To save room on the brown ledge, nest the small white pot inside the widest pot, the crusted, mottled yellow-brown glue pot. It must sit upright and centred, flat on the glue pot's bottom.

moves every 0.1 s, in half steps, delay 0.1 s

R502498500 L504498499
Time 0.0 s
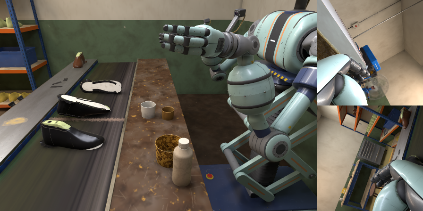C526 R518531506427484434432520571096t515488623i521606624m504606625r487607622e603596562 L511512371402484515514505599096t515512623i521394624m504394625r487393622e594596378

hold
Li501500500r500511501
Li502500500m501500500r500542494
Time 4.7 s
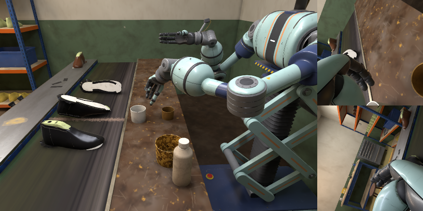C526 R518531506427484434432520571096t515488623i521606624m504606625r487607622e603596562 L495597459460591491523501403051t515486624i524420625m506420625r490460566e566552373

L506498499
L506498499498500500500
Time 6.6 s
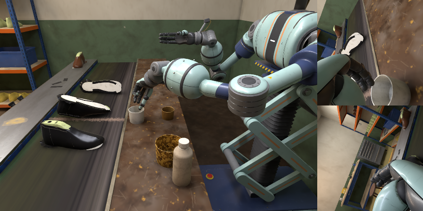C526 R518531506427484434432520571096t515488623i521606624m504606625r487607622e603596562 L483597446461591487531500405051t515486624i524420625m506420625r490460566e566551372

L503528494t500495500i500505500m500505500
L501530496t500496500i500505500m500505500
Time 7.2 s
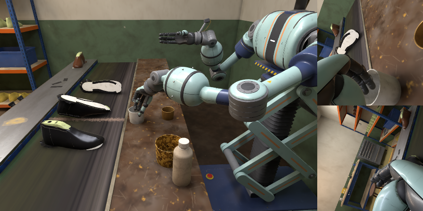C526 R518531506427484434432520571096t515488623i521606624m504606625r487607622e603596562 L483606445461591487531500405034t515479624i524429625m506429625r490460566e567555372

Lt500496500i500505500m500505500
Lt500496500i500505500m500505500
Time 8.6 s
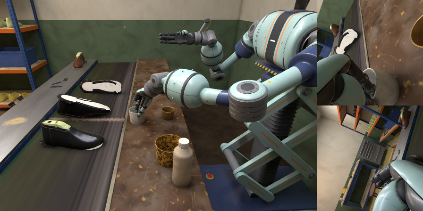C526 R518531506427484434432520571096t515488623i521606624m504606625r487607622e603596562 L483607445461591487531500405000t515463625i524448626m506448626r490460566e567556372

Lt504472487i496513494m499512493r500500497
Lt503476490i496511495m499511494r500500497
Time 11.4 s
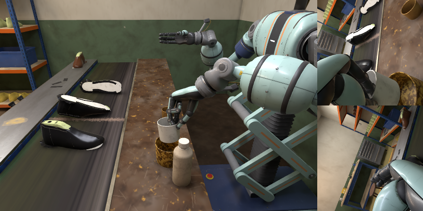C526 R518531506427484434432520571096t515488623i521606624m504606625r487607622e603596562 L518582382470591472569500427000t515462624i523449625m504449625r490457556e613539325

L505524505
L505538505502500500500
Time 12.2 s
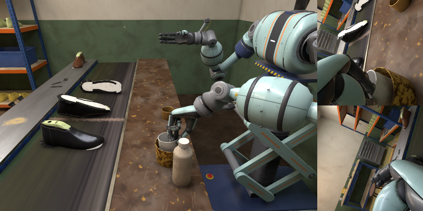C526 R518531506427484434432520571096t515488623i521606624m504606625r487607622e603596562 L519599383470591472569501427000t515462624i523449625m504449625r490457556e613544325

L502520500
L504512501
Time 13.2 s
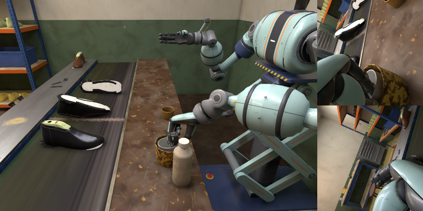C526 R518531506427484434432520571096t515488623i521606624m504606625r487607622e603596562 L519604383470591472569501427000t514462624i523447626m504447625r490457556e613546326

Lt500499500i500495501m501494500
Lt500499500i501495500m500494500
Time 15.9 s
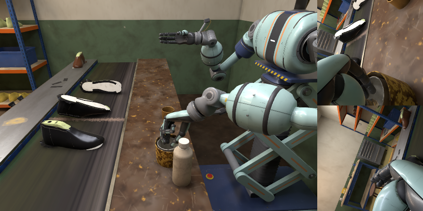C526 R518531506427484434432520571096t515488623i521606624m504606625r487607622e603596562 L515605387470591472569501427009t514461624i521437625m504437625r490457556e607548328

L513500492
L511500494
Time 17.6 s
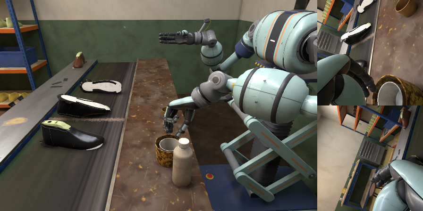C526 R518531506427484434432520571096t515488623i521606624m504606625r487607622e603596562 L517590386470591472569501427024t515472625i524433625m506433625r490460565e610542326

L535434503t500512500i500489500m500489500
L543438506t500511500i500489500m500489500
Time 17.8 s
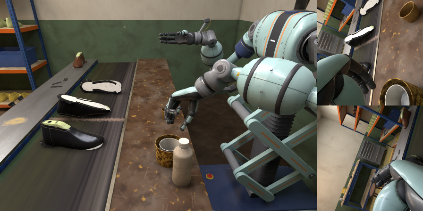C526 R518531506427484434432520571096t515488623i521606624m504606625r487607622e603596562 L520583386470591472569501427039t515480625i524426626m506426625r490460566e611540325

L547448508t500511500i500489500m500489500
L543460506t500511500i500489500m500489500
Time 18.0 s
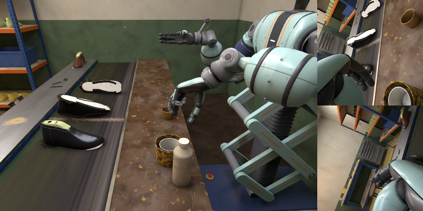C526 R518531506427484434432520571096t515488623i521606624m504606625r487607622e603596562 L524576387470591472569501427053t515487625i524419626m506419625r490460566e614537324

L535474503t500511500i500490500m500489500
L518486502t500511500i500490500m500489500
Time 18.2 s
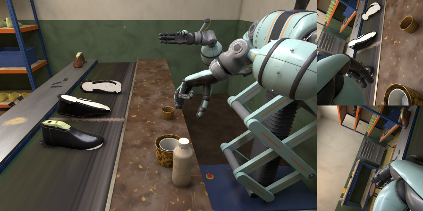C526 R518531506427484434432520571096t515488623i521606624m504606625r487607622e603596562 L529571388470591472569501427067t515494625i524412626m506412625r490460566e616535323

Lt500511500i500490500m500490500
Lt500511498i500491499m500490500
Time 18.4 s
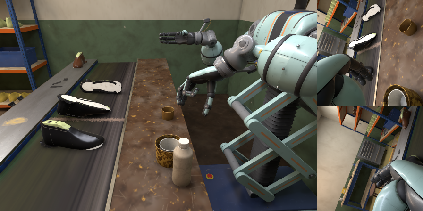C526 R518531506427484434432520571096t515488623i521606624m504606625r487607622e603596562 L531570388470591472569501427081t515501625i524405626m506404625r490460566e617535323

Li500493499m500493500
L504498501
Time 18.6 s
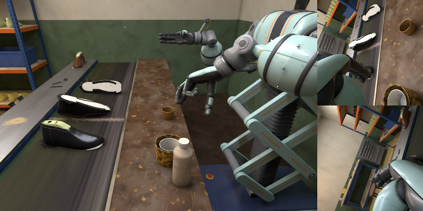C526 R518531506427484434432520571096t515488623i521606624m504606625r487607622e603596562 L531570388470591472569501427095t515508624i524397625m506398626r490460566e617535323

Lm500498500
hold
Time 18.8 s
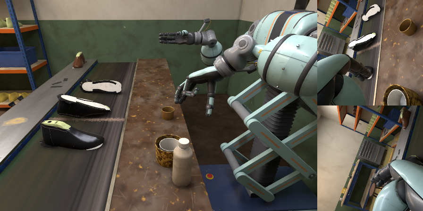C526 R518531506427484434432520571096t515488623i521606624m504606625r487607622e603596562 L531570388470591472569501427096t515512623i524395624m506395626r490460566e617535323

hold
hold
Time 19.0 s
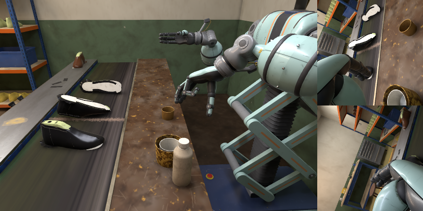C526 R518531506427484434432520571096t515488623i521606624m504606625r487607622e603596562 L531570388470591472569501427096t515512623i524394624m506394626r490460566e617535323

hold
hold
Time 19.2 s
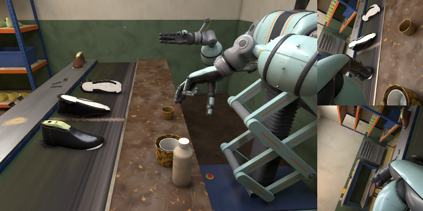C526 R518531506427484434432520571096t515488623i521606624m504606625r487607622e603596562 L531570388470591472569501427096t515512623i524394624m506394626r490460566e617535323

hold
hold
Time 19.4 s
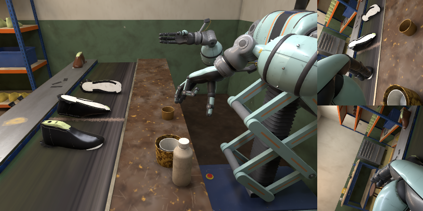C526 R518531506427484434432520571096t515488623i521606624m504606625r487607622e603596562 L531570388470591472569501427096t515512623i524394624m506394626r490460566e617535323

hold
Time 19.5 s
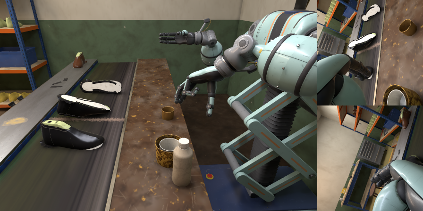C526 R518531506427484434432520571096t515488623i521606624m504606625r487607622e603596562 L531570388470591472569501427096t515512623i524394624m506394626r490460566e617535323

hold
hold
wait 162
done
